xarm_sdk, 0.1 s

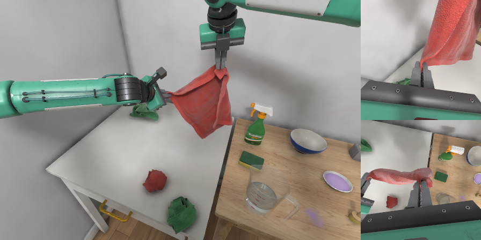R 675 7 1204, 35 -10 -93, 13 -98 15, 3. L 701 193 1057, 82 -30 -49, -57 -54 -62, 3. Base. Head 12 38. Camera 140 20 1394, 77 16 -62, 21 -98 0
right.set_servo_cartesian([674.5, 7.4, 1203.8, 170.8, -19.2, 10.9])
right.set_gripper_position(26)
left.set_servo_cartesian([700.6, 193.4, 1057.1, -128.1, -37.8, -84.3])
left.set_gripper_position(21)
base.move(0.0, 0.0, 0.0)
head.move(12.0, 38.1)

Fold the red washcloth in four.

right.set_servo_cartesian([665.6, 10.0, 1191.4, 170.2, -17.5, 15.6])
right.set_gripper_position(29)
left.set_servo_cartesian([694.0, 209.7, 1064.7, -131.7, -32.1, -88.4])
left.set_gripper_position(5)
